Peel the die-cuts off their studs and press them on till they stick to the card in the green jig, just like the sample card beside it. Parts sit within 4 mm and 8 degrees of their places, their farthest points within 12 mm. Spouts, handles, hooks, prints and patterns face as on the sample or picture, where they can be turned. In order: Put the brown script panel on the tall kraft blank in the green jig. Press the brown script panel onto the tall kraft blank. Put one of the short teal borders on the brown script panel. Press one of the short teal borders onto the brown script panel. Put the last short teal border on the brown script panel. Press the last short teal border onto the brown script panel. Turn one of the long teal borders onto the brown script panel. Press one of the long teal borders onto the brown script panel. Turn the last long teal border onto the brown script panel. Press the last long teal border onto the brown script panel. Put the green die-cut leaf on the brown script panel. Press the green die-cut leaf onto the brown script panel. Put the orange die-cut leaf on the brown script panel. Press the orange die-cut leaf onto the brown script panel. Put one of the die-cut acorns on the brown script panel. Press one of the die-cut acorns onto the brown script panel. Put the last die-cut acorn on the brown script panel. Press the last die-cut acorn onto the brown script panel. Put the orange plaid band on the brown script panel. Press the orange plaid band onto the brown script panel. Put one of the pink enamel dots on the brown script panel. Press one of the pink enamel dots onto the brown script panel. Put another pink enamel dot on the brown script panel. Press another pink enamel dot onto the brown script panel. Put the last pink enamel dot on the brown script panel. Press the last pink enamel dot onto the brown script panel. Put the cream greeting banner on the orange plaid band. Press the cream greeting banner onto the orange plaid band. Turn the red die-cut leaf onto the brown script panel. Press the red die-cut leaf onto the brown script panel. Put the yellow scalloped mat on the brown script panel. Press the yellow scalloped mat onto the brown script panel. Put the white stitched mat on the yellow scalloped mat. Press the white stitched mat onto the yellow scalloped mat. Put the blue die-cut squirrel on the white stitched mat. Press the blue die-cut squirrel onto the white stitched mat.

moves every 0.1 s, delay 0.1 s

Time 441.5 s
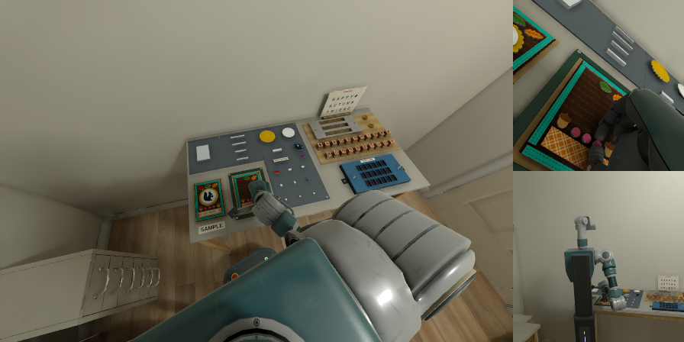C561 R496665307499600503479497598001t518534607i519555608m506544567r490541560l478540554e563627226 E472560

Rt500499500i500501500
R499499499t500498500i500502500
R499497499t500497500i500503500
R500496498499500500500t500494500i499508499m500500502r500500502l500500502
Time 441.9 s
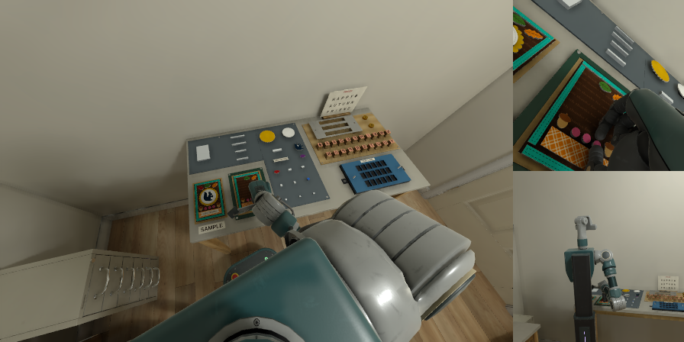C561 R496665307499600503479497598003t518533607i519556609m506544567r490541560l478540554e563627226 E472560

R502496494496500499500t500494499i499510499m500499505r500500503l501498503
R504498488493500498500t500497499
R503499487492500498500m500500504r500500502l501499503
R503502490494500499500t500501500m500500503r500500502l500500502
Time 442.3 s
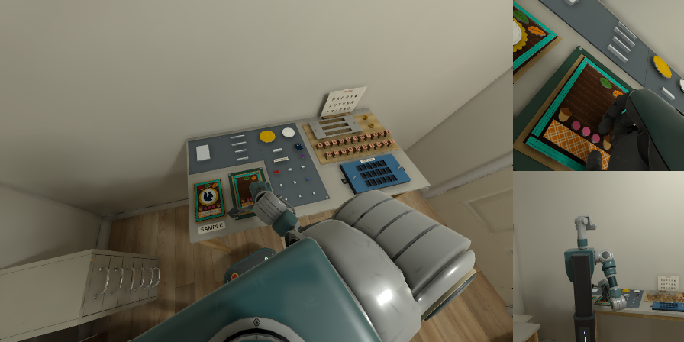C561 R497664305500600498479502598013t518527606i518565608m506543571r490541563l479539557e563627226 E472560

R501506495497500499500r500500502
R501509497l500500501
R499507499r500499501
Rr500499501
